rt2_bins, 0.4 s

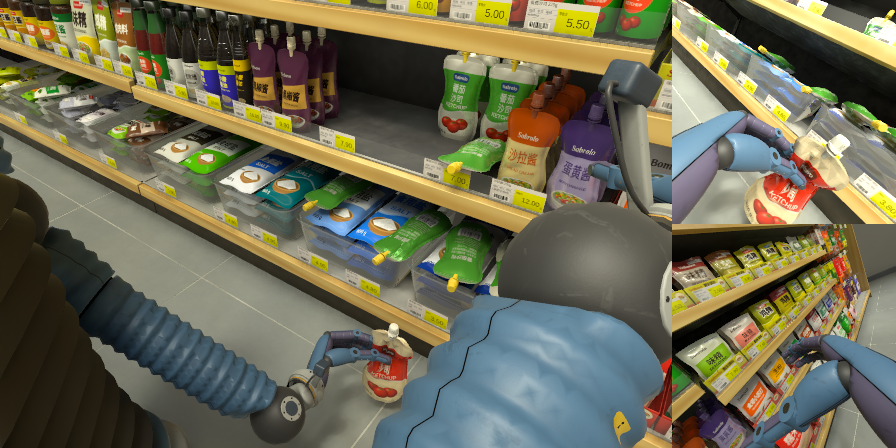R 797 -19 657, 45 86 -25, 89 -46 0, 116, tips 15 -27 139, 23 111 142, 6 111 142, -11 111 137. L 611 273 145, 96 16 -24, 17 -99 0, 9, tips 12 -17 145, 23 -40 141, 6 -43 143, -10 -51 137. Camera 468 -317 866, 10 81 -58, 99 -13 -2

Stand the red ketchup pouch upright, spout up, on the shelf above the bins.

0 128 128 128 128 128 128 0 128 128 128 128 128 128 128 128 128 128 128 128 128 128 128 128 128 128 255 128 128 128 128 128 128 128 128 128 128 128 128
